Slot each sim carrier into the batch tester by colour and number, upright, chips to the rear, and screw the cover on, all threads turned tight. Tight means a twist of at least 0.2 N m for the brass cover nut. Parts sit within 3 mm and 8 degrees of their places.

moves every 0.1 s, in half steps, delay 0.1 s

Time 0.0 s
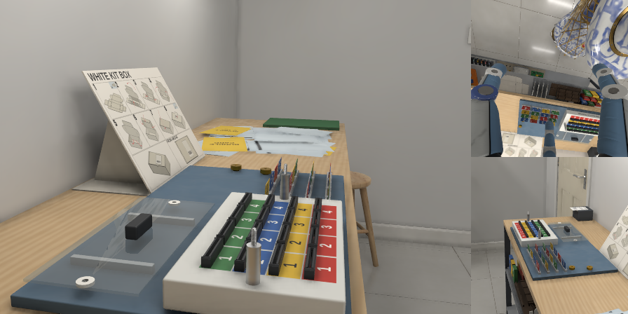C513 R641489472500600500451500413142t500418647i571541647m429541647e674411398

hold
B502499502
B508498506
B516497511
B524495517
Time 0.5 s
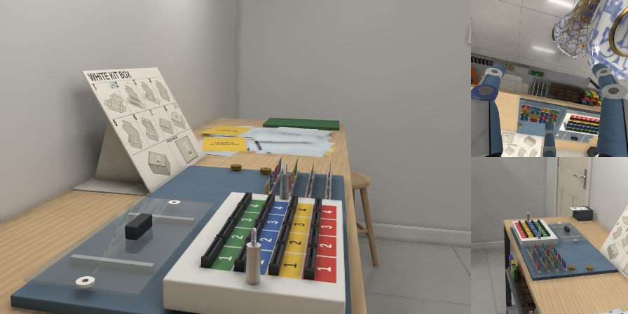C513 R639489473500600500452500412142t500418647i571541647m429541647e673411399

B530494522
B535493526
B540492529
B544491531
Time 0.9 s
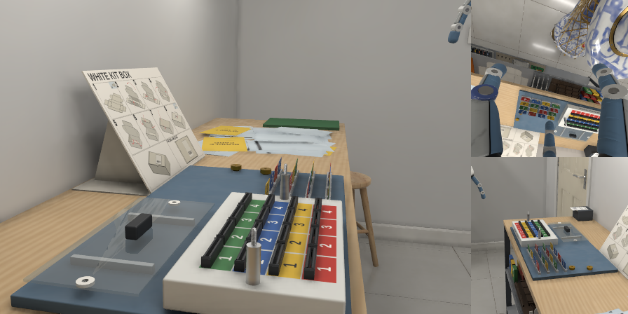C513 R622489479500600500458500409142t500418647i571541647m429541647e663411407

B546490533
B546490533
B545491533
B543492531
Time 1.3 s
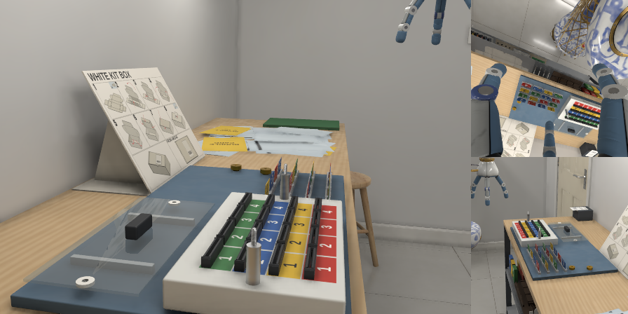C513 R598489486500600500468500405142t500418647i571541647m429541647e646411418

B539492528
B534493525
B528494521
B522495516
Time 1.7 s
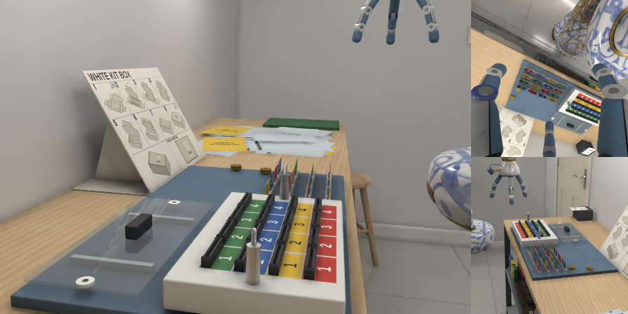C513 R578489490500600500476500403142t500418647i571541647m429541647e630411427

B515497510
hold
hold
hold
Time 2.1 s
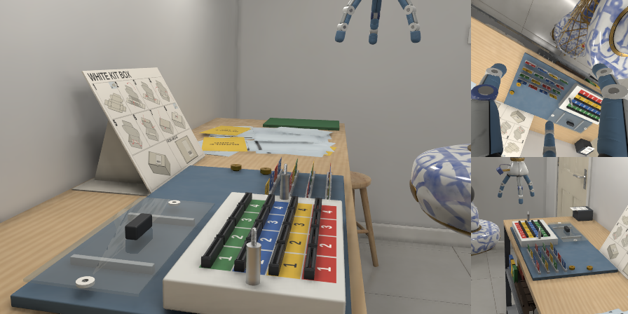C513 R571489490500600500478500402142t500418647i571541647m429541647e624411429

hold
hold
hold
R495496509t500502500i499499500m501499500
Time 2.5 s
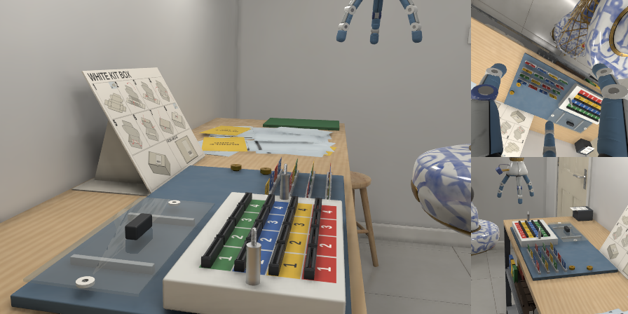C513 R571489490500600500478500402142t500418647i571541647m429541647e624411429

R486496519500502500500t500507500i494497500m506497500
R472508538500510500500t500512500i490494500m510494500
R459522554500520500500t500511500i490495500m510495500
R451538565500540500500t500509500i491495500m509495500
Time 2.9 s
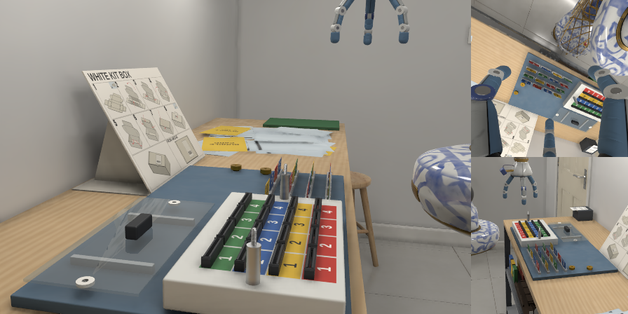C513 R567490496500600500473500404130t500427647i563536647m437536647e619411433

R453554567500560500500t500506500i491495500m509495500
R461572555499574502500t500505500i491494500m509494500
R469586541502582501500t500505500i491495500m509494500
R480596525502584501500t500506500i491495500m509495500
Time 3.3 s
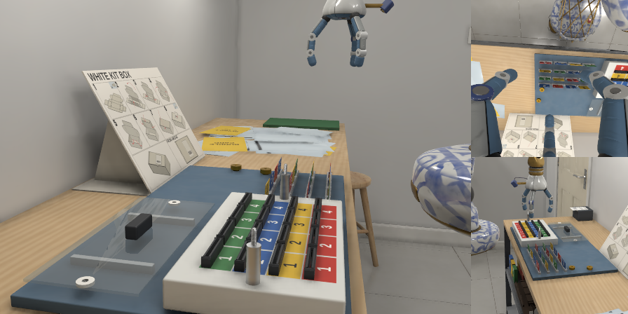C513 R558502508500600499438499421110t500435647i554531647m446531647e604413446

R487600515502584501500t500507500i491495500m509495500
R494602507502586501500t500508500i490494500m510495500
R498602501500582500500t500508500i490494500m510494500
R501604498500572500500t500508500i490494500m510494500
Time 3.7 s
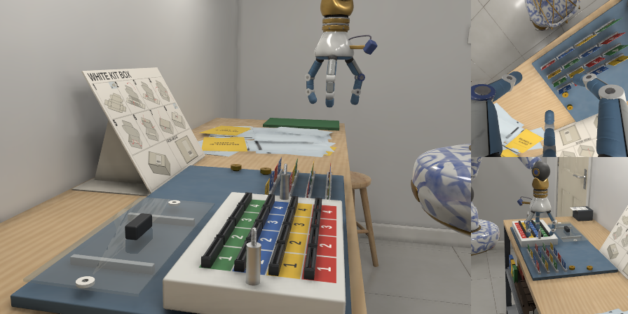C513 R555526512501600500402500482086t500444647i542524647m458524647e592418454

R501602498502560501500t500508500i490494500m510494500
R501592498501538502500t500508500i489494500m511494500
R500580500499518502500t500511500i489493500m511494500
R500558500t500512499i489493499m511493499
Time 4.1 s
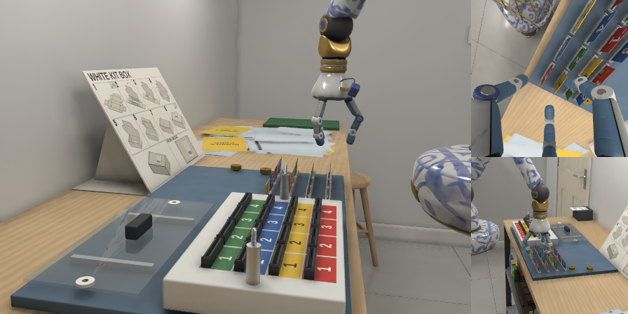C513 R555548512500600500402500520061t500454647i530518647m470517647e582425462

R500534500t500513499i493496499m507496499
R501514498t500513500i495497500m505497500
Rt500512500i496498500m504498500
Ri499500500m501500500
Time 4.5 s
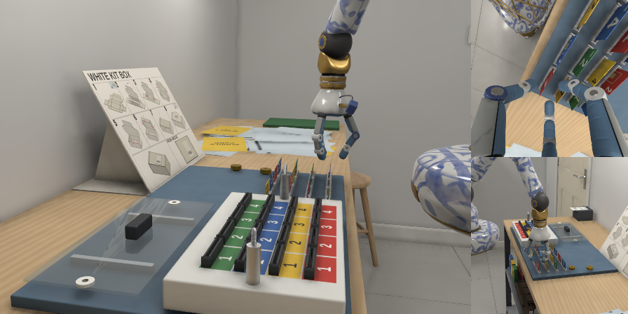C513 R555555512500600499402500522039t500468646i522512646m478513646e578429466

Rt500506498i489494496m511494496
Rt500502500i499499500m501499500
Rt500503499i496498498m504497498
Rt500510497i490494495m510494495
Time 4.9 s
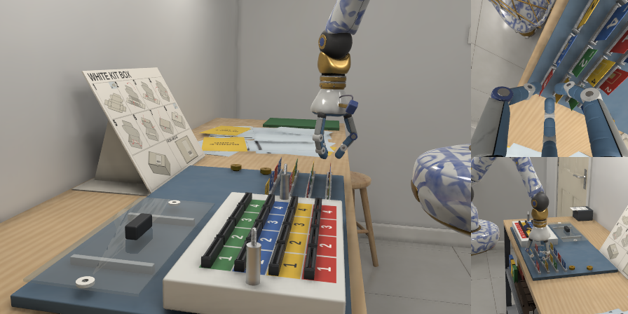C513 R555555512500600500402500521024t500477646i516509645m484509645e578429466

Rt500499501i502501501m498501501
R502502501t500502499i497498499m503498499
R503518503t500499503i503502504m497502504
R503532503t500502501i500500502m500500502
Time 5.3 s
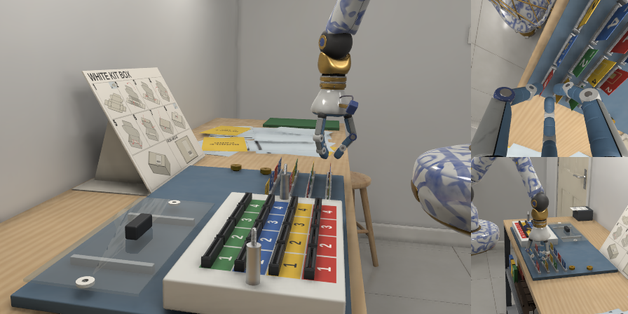C513 R555555512500600500402500521018t500480645i513508644m486508644e578429466

R501532502t500502501i499500502m501500502
R502524501t500505500i497498501m503498501
R502514501t500505500i496498500m504498500
Rt500505500i496497500m505497500
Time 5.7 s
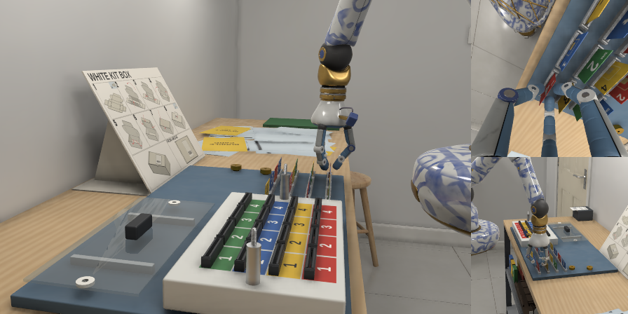C513 R556562513500600499402500521014t500484647i512507647m487507647e576432470

Rt500505500i495497500m505497500
Rt500505500i495497500m505497500
R501500498t500505500i495497500m505497500
R501498498t500503500i495497499m505498499
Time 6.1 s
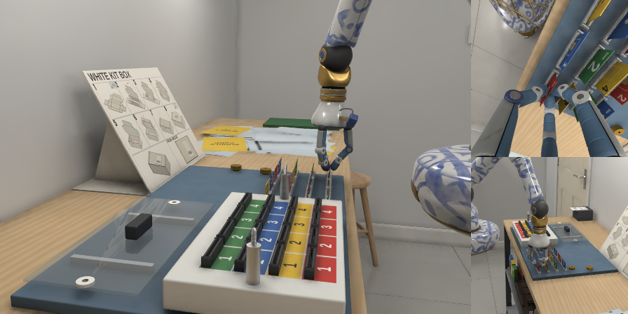C513 R556562513500600500402500521003t500489647i508504647m492504647e576433470

R500486500t500504498i494497496m506497496
R500472500t500508495i489494492m511494492
R501448498t500511494i486492490m514492490
R500432492t500510494
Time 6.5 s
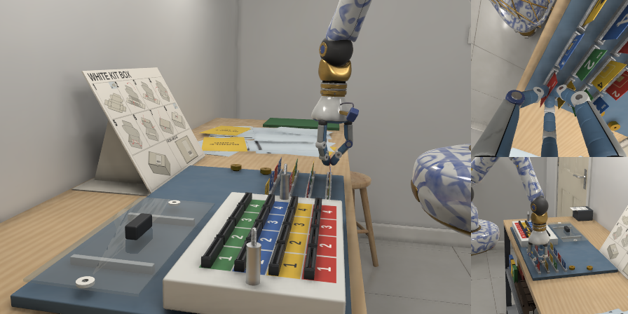C513 R556558512500600500402500521000t500491646i506503646m494504646e577431468

R495436474501500498500i486492491m514492491
R486452450
R479474425
R476490407e505480443
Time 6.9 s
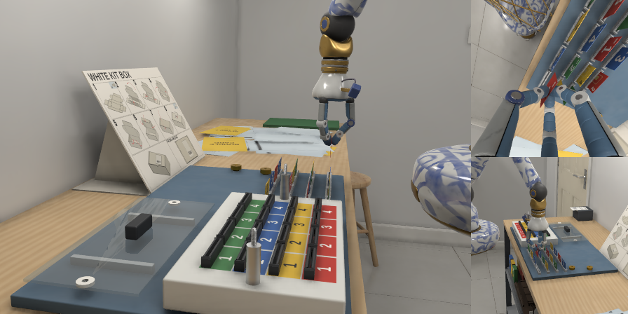C513 R554545504500600500402500521000t500491646i506503646m494503646e583423458

R472498398
R472500398
R474500400
R474500398
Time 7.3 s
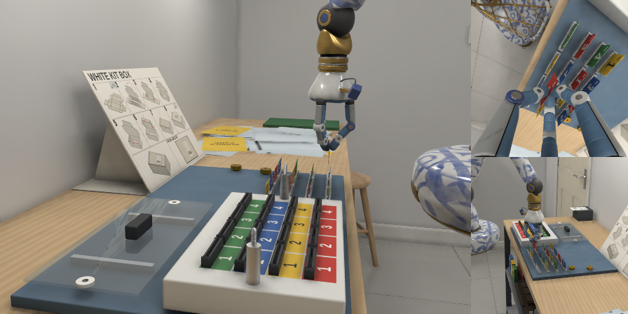C513 R548545482500600500402500522000t500491646i506503646m494503646e584419446

R472500398
R474500400
R474500400
R472498400
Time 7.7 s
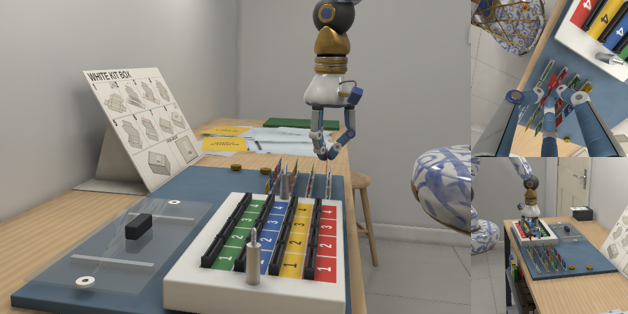C513 R542545459500600500402500522000t500491646i506503646m494503646e586417437

R472498400
R473500402500500500500
R475504409
R479508423498500499500
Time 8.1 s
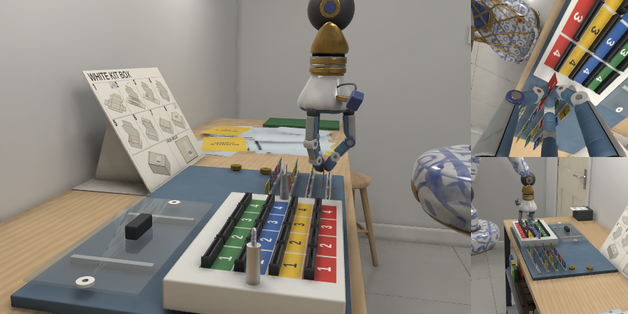C513 R537545439500600501402500521000t500491646i506503646m494503646e586417429

R486512448
R492514471
hold
R499502498
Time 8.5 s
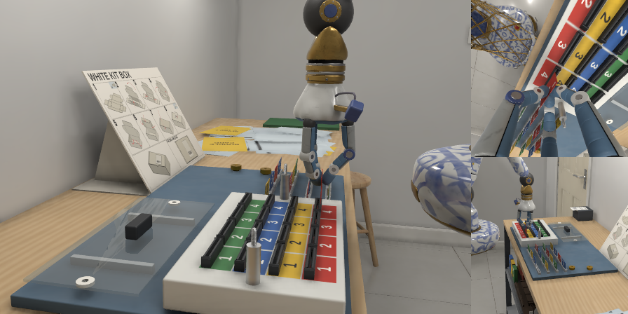C513 R533548427500600500402500522000t500491646i506503646m494503646e582419424

hold
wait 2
R496498499
R494500498499500502500
R494504498
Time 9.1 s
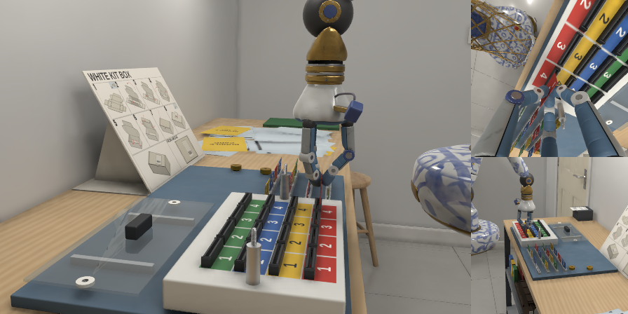C513 R533547426500600500402500522000t500491646i506503646m494503646e582419424

R498510499
R500514500
R500516500
R500516500
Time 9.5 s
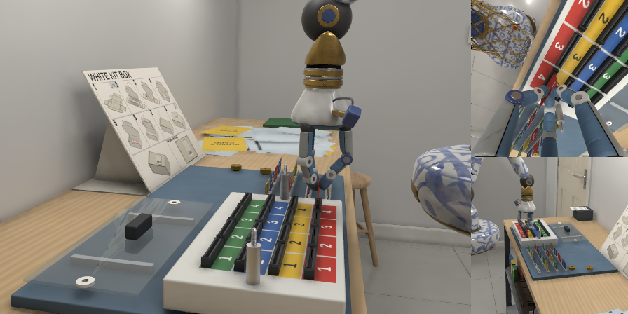C513 R532550426499600500402499521000t500491646i506503646m494503646e580420423

R500516500
R500514500
hold
R500504500
